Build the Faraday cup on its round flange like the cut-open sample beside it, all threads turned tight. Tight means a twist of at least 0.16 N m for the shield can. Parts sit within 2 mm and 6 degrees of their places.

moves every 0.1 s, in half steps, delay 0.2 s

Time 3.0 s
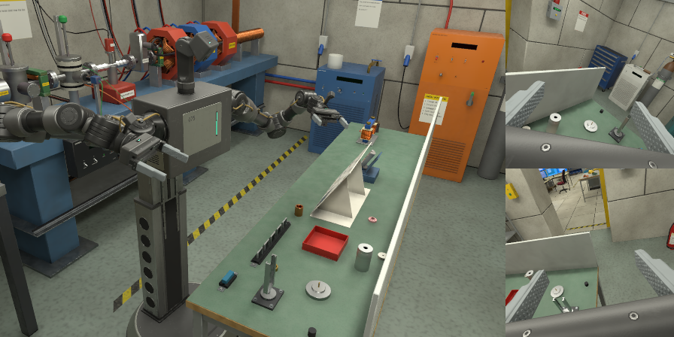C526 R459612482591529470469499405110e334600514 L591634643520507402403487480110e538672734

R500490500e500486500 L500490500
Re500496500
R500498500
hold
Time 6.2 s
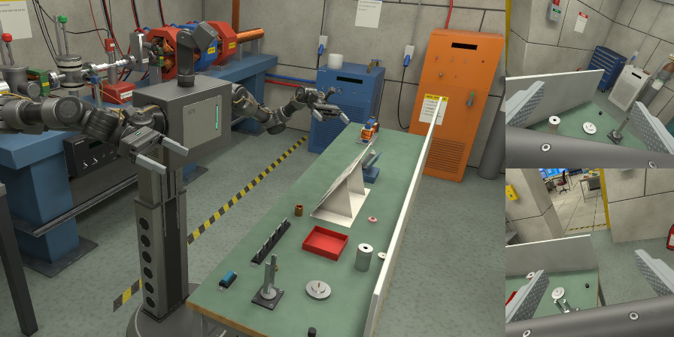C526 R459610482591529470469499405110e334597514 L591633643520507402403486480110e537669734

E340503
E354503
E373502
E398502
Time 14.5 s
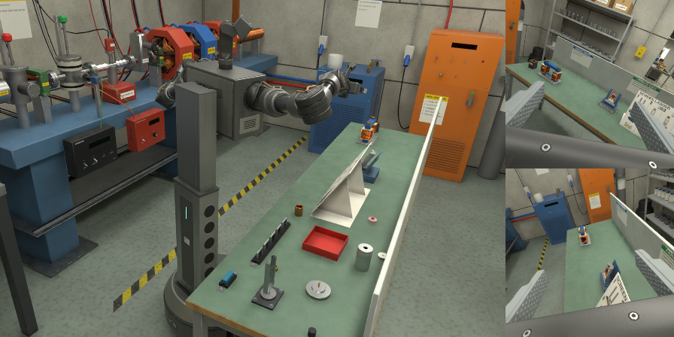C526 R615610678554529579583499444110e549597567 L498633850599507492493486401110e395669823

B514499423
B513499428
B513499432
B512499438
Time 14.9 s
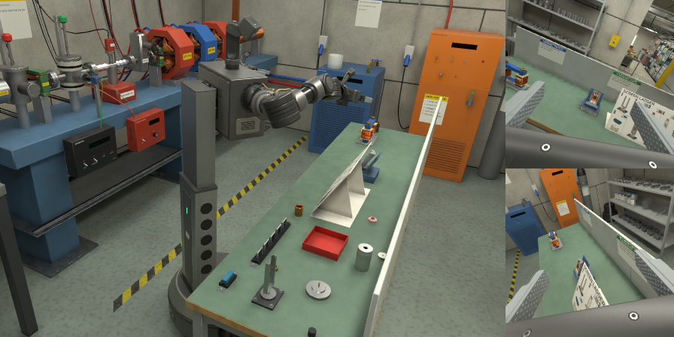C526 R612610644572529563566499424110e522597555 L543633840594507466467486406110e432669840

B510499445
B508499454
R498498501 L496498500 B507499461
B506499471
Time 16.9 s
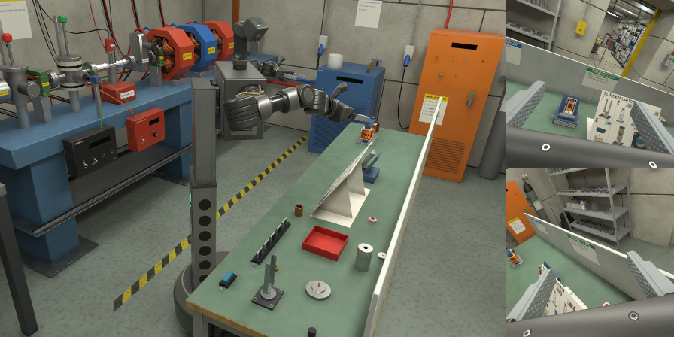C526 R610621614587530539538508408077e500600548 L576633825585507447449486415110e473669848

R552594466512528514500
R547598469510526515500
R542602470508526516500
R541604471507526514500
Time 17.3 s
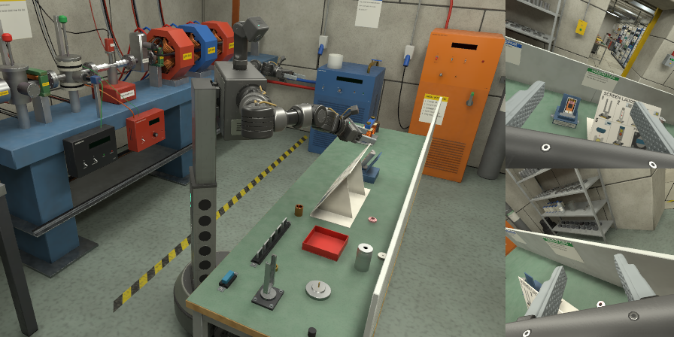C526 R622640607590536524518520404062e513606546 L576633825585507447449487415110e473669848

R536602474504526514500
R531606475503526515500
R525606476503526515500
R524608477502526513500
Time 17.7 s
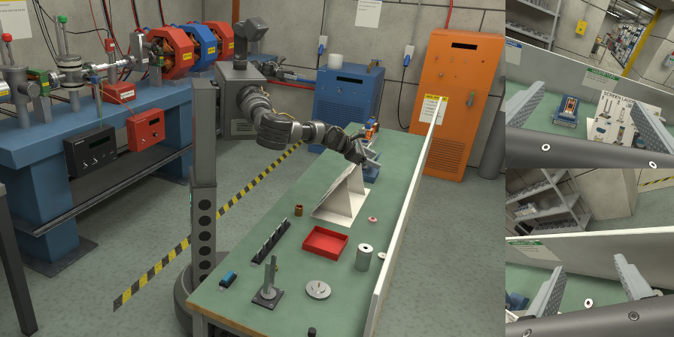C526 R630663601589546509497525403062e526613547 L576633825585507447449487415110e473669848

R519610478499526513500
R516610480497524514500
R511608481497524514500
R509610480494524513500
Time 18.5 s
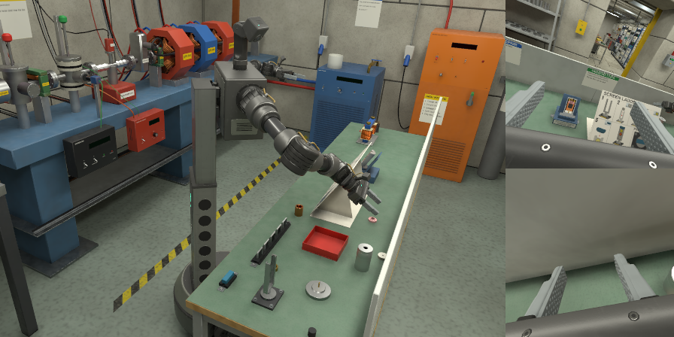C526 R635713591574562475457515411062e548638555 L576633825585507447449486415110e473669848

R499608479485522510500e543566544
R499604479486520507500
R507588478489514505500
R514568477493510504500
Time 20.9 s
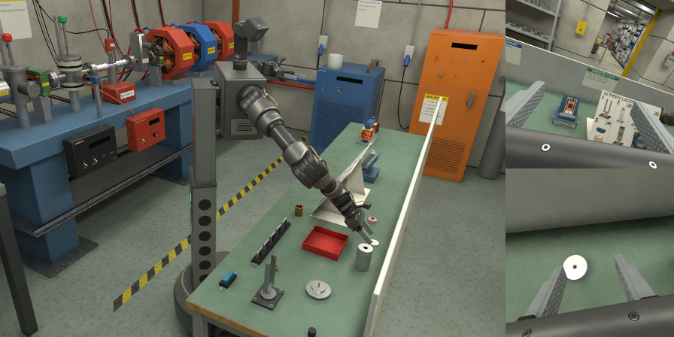C526 R637743596566572479469501405062e558653565 L576633825585507447449486415110e473669848

hold
hold
R505508511
R511518521501500502500
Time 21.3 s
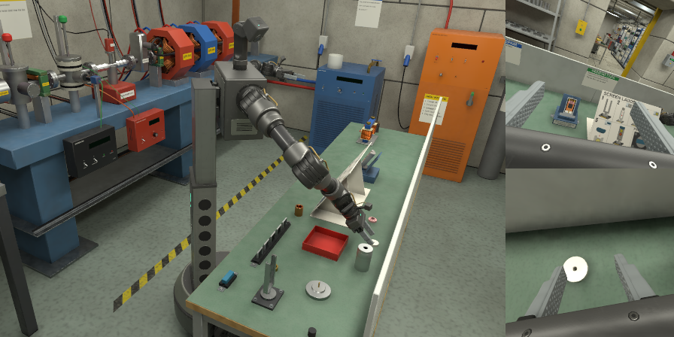C526 R637743596566572479469500405062e558653566 L576633825585507447449487415110e473669848

R522528526
R527532523
R523528514498500501500
R517520501
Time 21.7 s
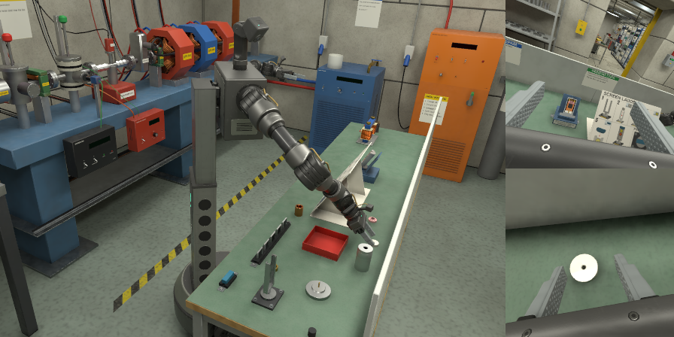C526 R641748600566573479469501405062e562658571 L576633825585507447449486415110e473669848

R509510496
hold
hold
R500498500500500500467
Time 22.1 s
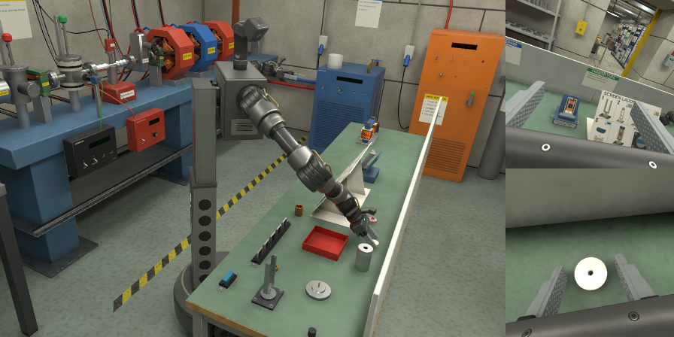C526 R643751600565573479469500405062e564660573 L576633825585507447449487415110e473669848

hold
R500500500
hold
hold
hold
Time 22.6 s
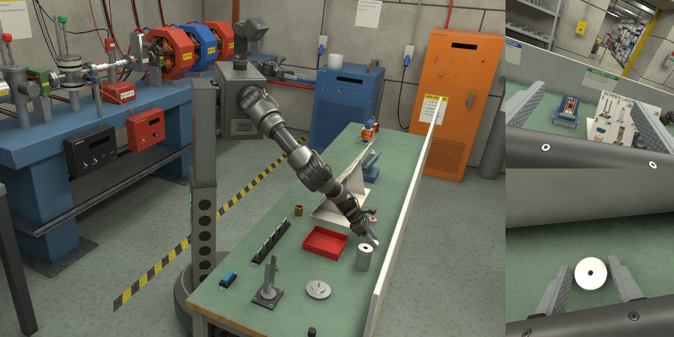C526 R643751601565573479469500405039e564660573 L576633825585507447449486415110e473669848

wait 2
R496482498500502500500
R490462495500504500500
R466448481502510499500
R435448466502518499500
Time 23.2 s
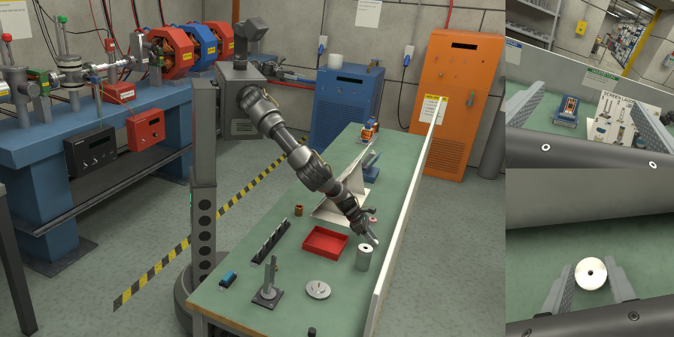C526 R642747600565573478468500405039e563658571 L577633825585507447449486415110e473669848

R414454456500522500500
R406460451500524500500
R401466447500524500500e459456462
R400472446500524500500
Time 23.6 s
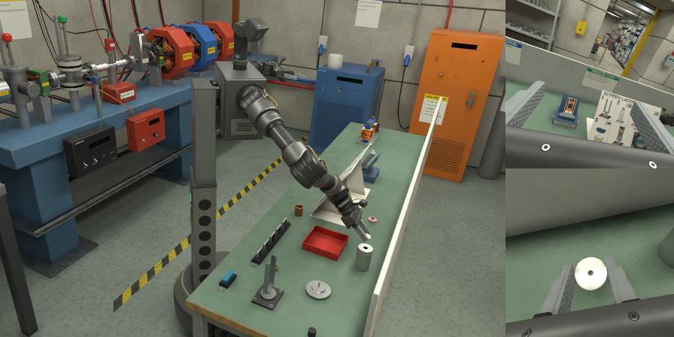C526 R626737592561573469454501411039e554650562 L576633825585507447448487415110e473669848

R402478442500526500500
R402482435498526501500
R407484427498524501500
R411490422500524500500
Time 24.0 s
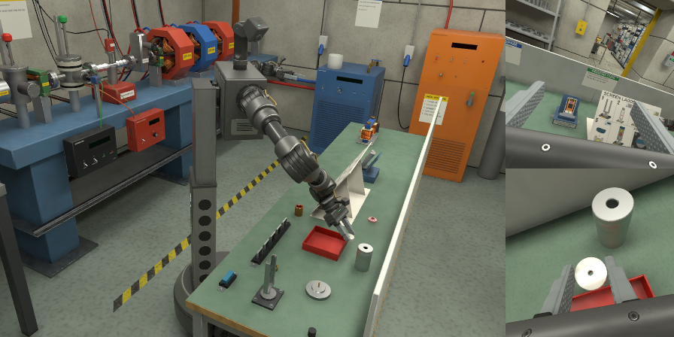C526 R605732580555573458439501421039e545641554 L576633825585507447448486415110e473669848

R417496416500526500500
R420500411500526500500
R428504408500524500500
R433506405500524500500
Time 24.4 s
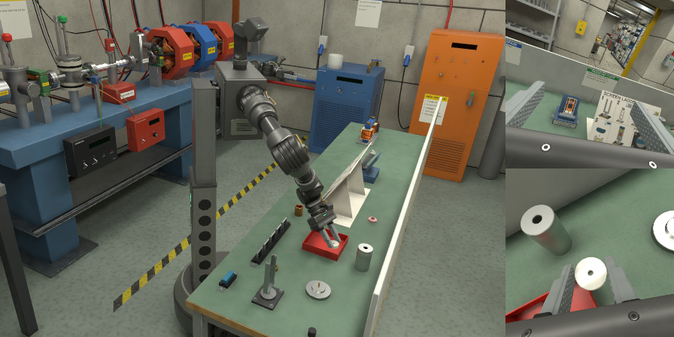C526 R587731562546572449426501433039e536630549 L576633825585507447448486415110e473669848

R435510404500524500500
R440514405500522500500
R453518416498518501500
R464522430498514501500
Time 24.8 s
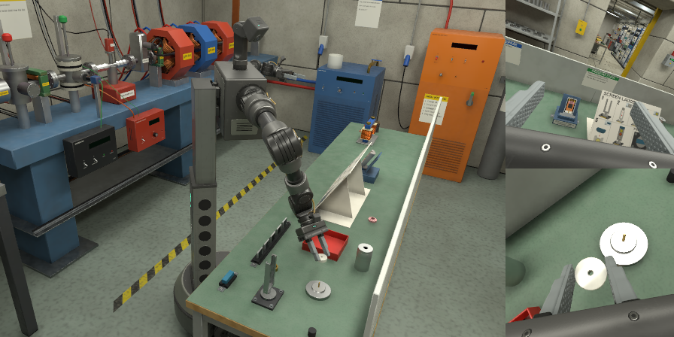C526 R574733542537572442415501447039e531623548 L576633825585507447448486415110e473669848

R481524453500508500500
R498524475
R502514492
hold
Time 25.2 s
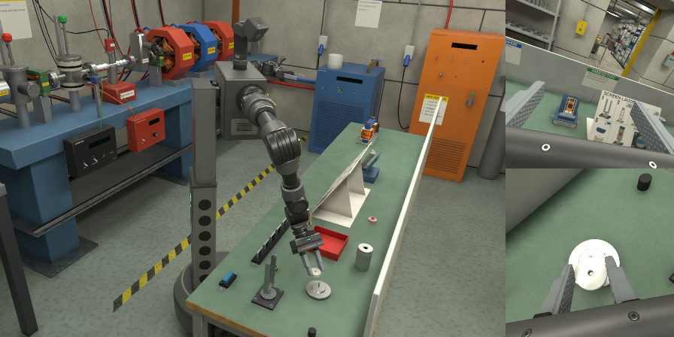C526 R569738531533572440412501452039e531625548 L576633825585507447449487415110e473669848

hold
R500500500
hold
R502500499
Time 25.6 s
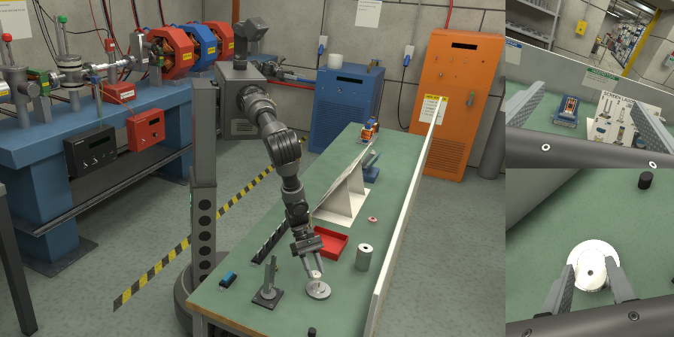C526 R569738531533572440412501452039e531625548 L576633825585507447449487415110e473669848

R503500493
R505498490
R505498490
R506500491
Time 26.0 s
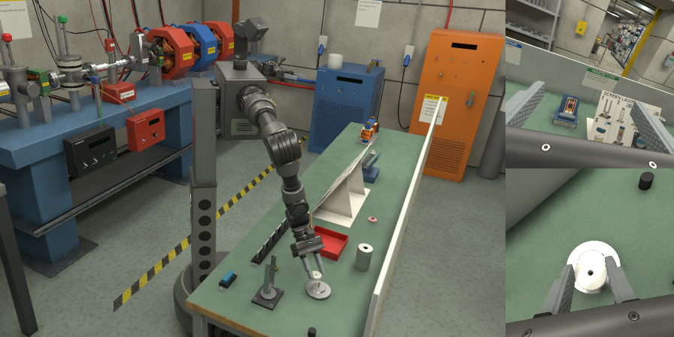C526 R570739529533572440412501452039e531625548 L576633825585507447449487415110e473669848

R506500491
R506500491
R506500491
R506500491
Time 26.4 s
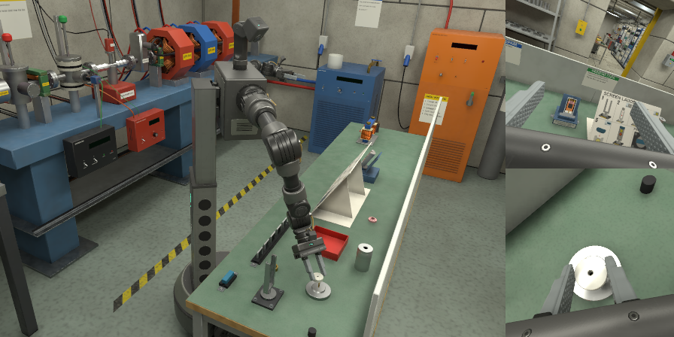C526 R571739527533572440412501452039e531625548 L576633825585507447449486415110e473669848

R505502490
R505504492
R502506496
R500508500
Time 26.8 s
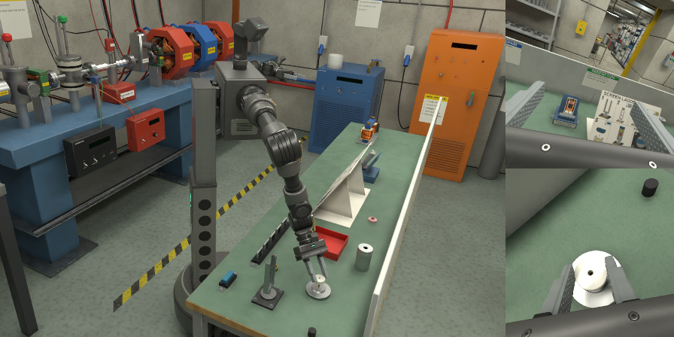C526 R572739525533572440412501452039e532626548 L576633825585507447449486415110e473669848

R500510500
R500512500
R500512500
R500510500
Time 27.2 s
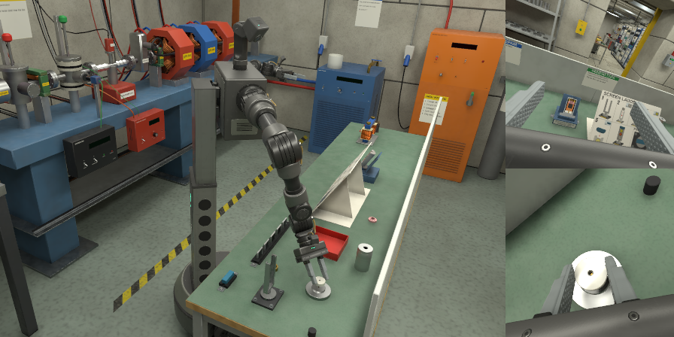C526 R572741525533572440412501452039e532628548 L576633825585507447449486415110e473669848

R500510500
R500510500
R500512500
R500512500
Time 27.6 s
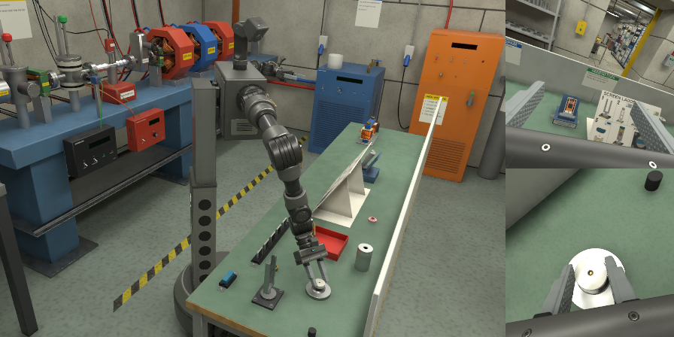C526 R572744525533572440412501452039e533630549 L576633825585507447449487415110e473669848

R500512500
R500508500
hold
hold
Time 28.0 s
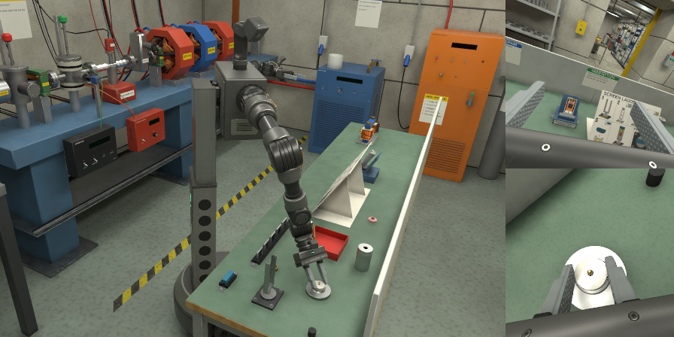C526 R572746525533572439412500452039e533632549 L576633825585507447449486415110e473669848

hold
R498502501
R498502501501500502521
R498500501
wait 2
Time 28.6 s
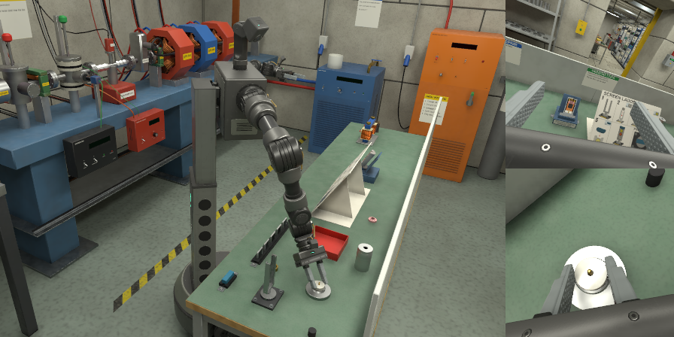C526 R572746525533573439412500452050e533632549 L576633825585507447449486415110e473669848

hold
hold
R497482507500498500500
R493464519502494499500
R492446539502484499500
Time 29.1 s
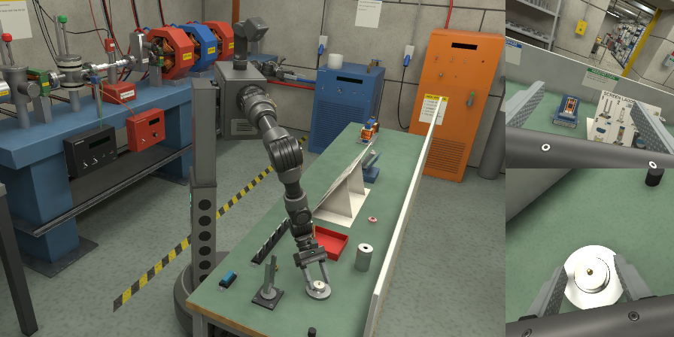C526 R572745526533573440412500452060e533630549 L576633825585507447449487415110e473669848

R495438558501472502500
R500444577501464502500
R509456590503462501500
R516470597503462501500
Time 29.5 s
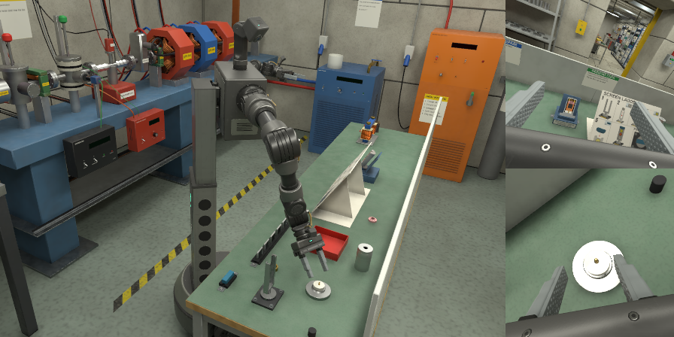C526 R571734535541573446420500440060e529619547 L576633825585507447449487415110e473669848

R518478601501460502500
R517484603502460503500
R517486603502460503500
R517488606503460501500
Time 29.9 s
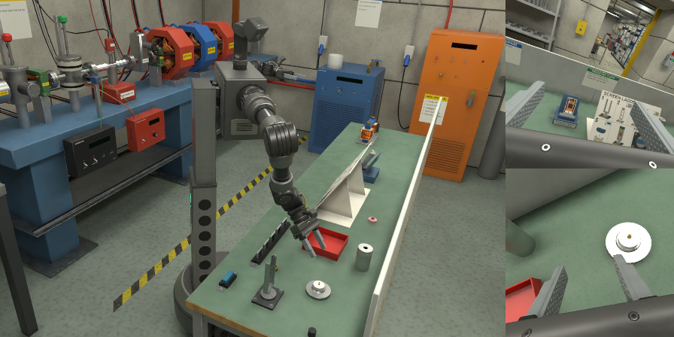C526 R574727556553575460440500420060e529619547 L576633825585507447449486415110e473669848

R512492607501460502500
R507496605501460502500
R504498605501460502500
R497500605501462502500
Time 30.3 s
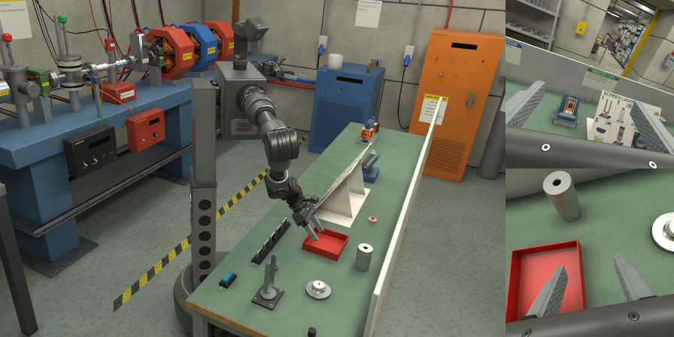C526 R577725581561577480469500405060e530627548 L576633825585507447449486415110e473669848

R491504604501462502500
R485508605499462503500e516564513
R481510603499460503500
R478512602499460503500
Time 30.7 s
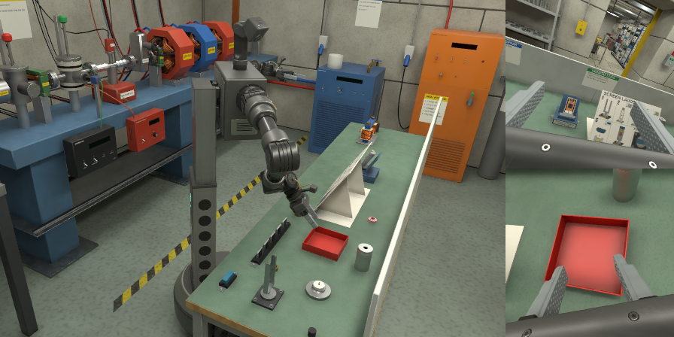C526 R575726603563578498496500400060e532639550 L576633825585507447449487415110e473669848

R472516600499462503500
R468518602499462503500
R467518600499462503500
R469520599499460503500
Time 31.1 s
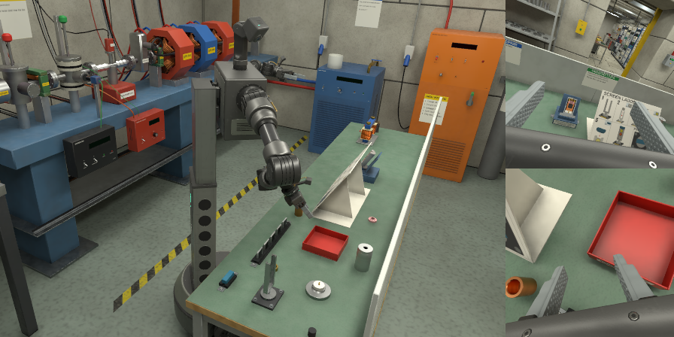C526 R570728622560579513521500402060e534654555 L576633825585507447449486415110e473669848

R471524595499462503500e516556532
R479528585499468503500e520552537
R489530571499478503500e523546535
R502528547501486502500e522524526
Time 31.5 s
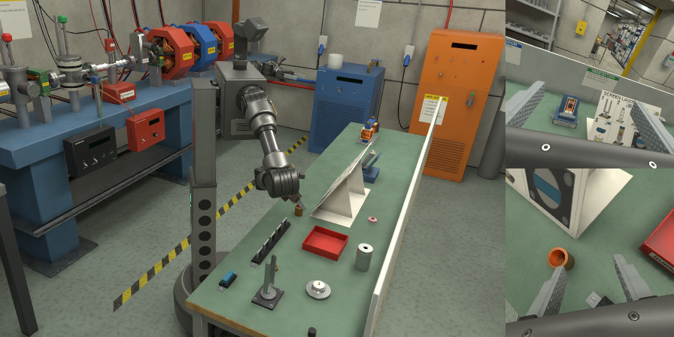C526 R564733643553580528547500412060e536667562 L576633825585507447449486415110e473669848

R508524523500494500500e521510515
R507516507
hold
hold
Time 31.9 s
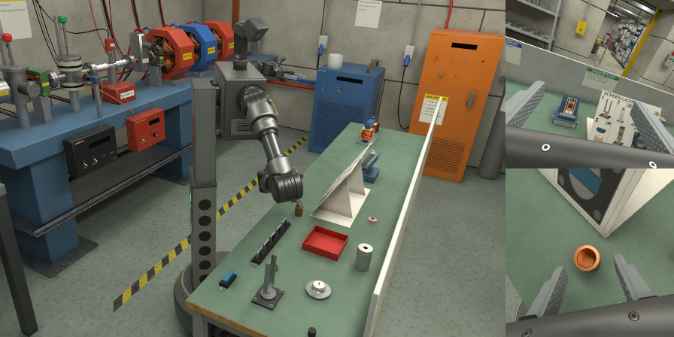C526 R565739652550581532554500416060e540671566 L576633825585507447449487415110e473669848

hold
R503510505
R509522511
R516532513501500502500
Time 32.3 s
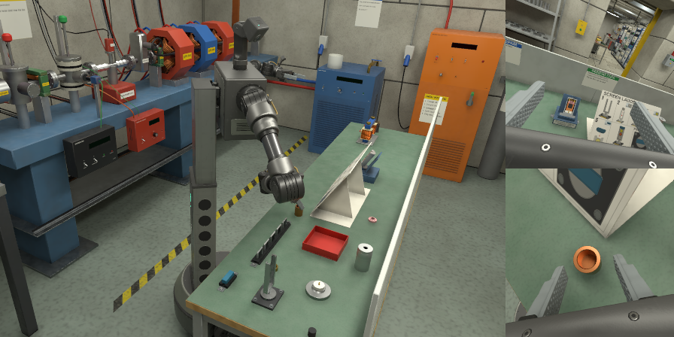C526 R565740652550581532554500416060e541671567 L576633825585507447449486415110e473669848

R517536515
R516530513
R511520510
R505508504
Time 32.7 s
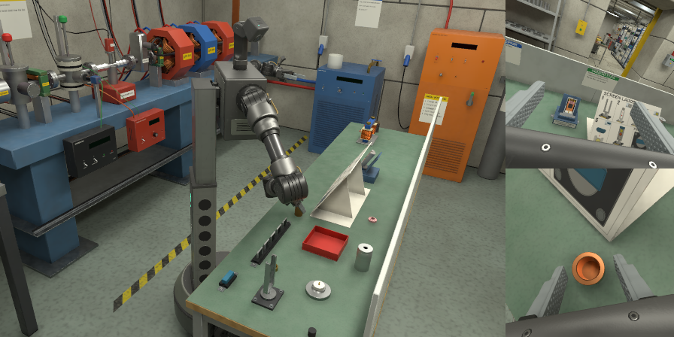C526 R569747655549581532554500416060e545673570 L576633825585507447449486415110e473669848

hold
hold
R500500500500500500467
hold
hold
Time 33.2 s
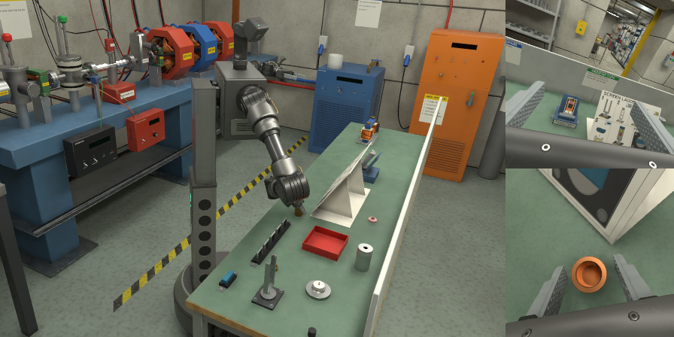C526 R569748655549581532554500416060e545673570 L576633825585507447449486415110e473669848

hold
hold
hold
hold
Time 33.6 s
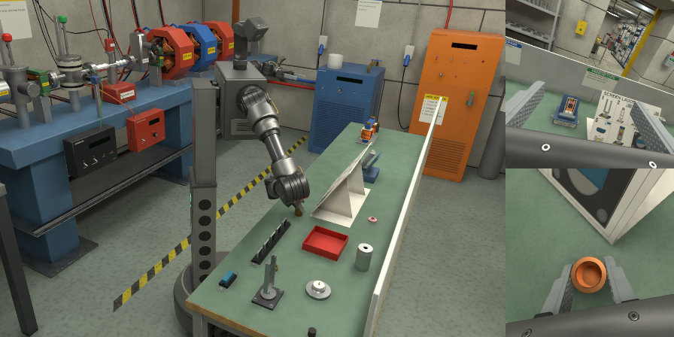C526 R569748655549581532554500416037e546673570 L576633825585507447449486415110e473669848

hold
R501480497500502500500
R504462488500506500500
R512452456500516500500
R519448423499526498500
R525454400499532498500
R529462390500536500500e492418455
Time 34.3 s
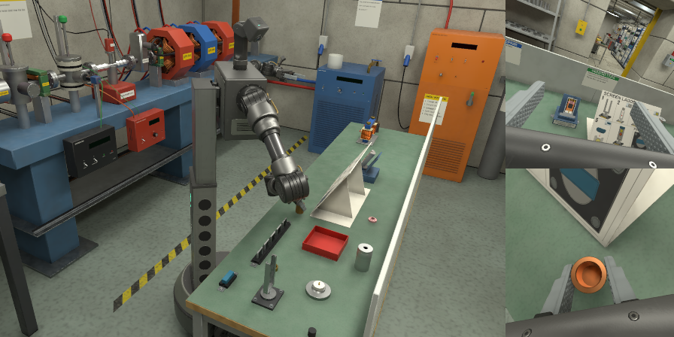C526 R571740649551581528547500412037e543667564 L576633825585507447449486415110e473669848

R532468388500538500500
R529470388500538500500
R525474388500538500500
R523476385499538498500
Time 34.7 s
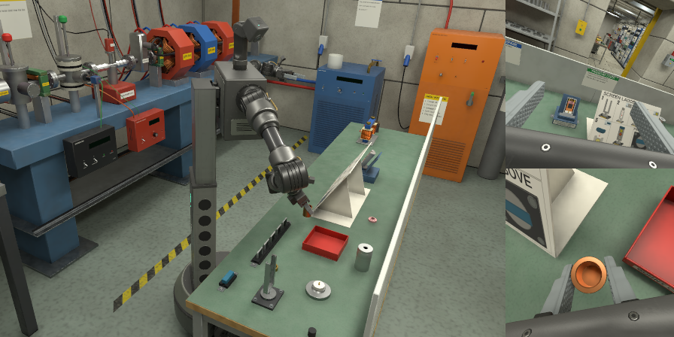C526 R577733626557581513523500403037e540648555 L576633825585507447449487415110e473669848

R518478381499538498500
R512482380500538500500
R508484380500538500500
R502486382500540500500
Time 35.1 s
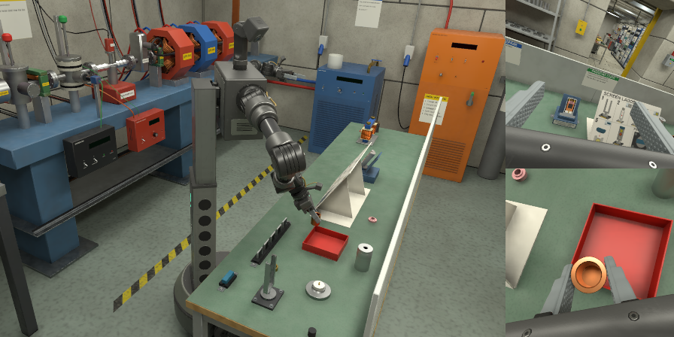C526 R581728602559581497495500400037e534630549 L576633825585507447449487415110e473669848

R496490381500540500500
R492492381500538500500
R485496381498538501500
R481500383498538501500
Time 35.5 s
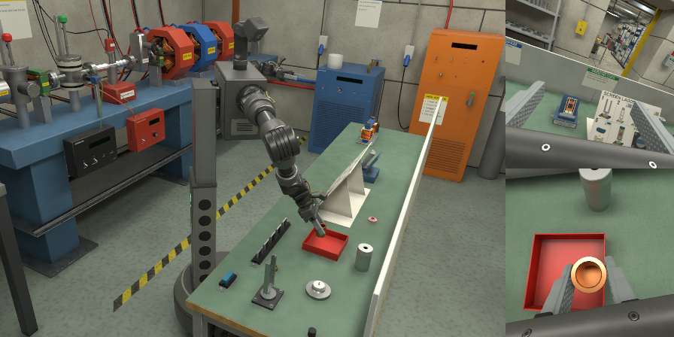C526 R582726576556581481467500406037e528618547 L576633825585507447449486415110e473669848

R478502383500538500500e480476499
R476504382499540498500e482482498
R475508385499540498500
R476514389500536500500
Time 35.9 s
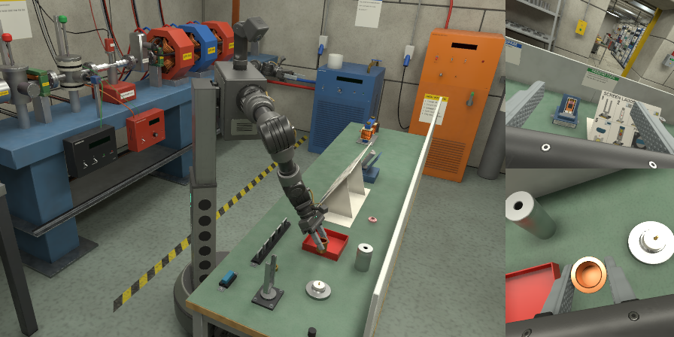C526 R578727551548581466442500418037e524613546 L576633825585507447449486415110e473669848

R483520404500530500500
R489526424498522501500
R496530457498512501500
R502528484
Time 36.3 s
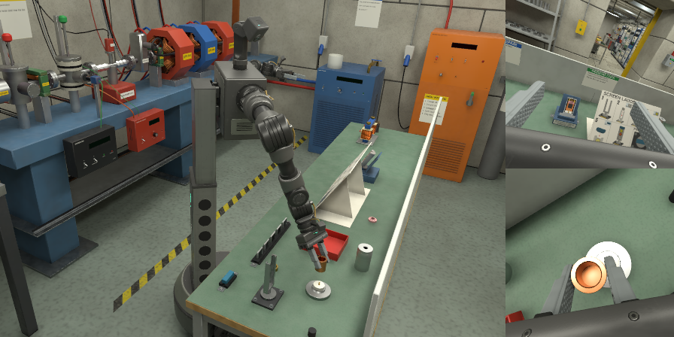C526 R574731529539581456424500435037e525614547 L576633824585507447448487415110e473669848

R502516499
R499504503500500500500
hold
hold
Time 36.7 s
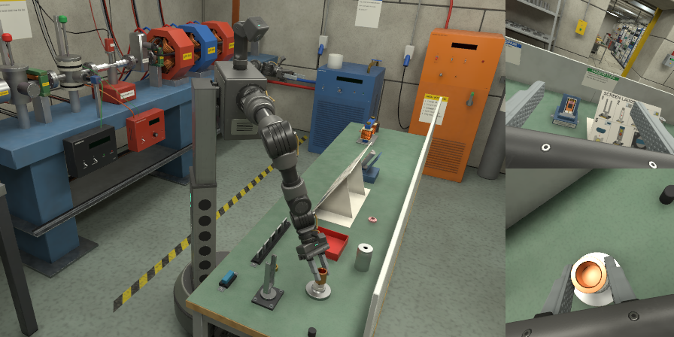C526 R574736525537581454422500437037e527618547 L577633824585507447449487415110e473669848

hold
hold
R498498501
R496502501
R496506501
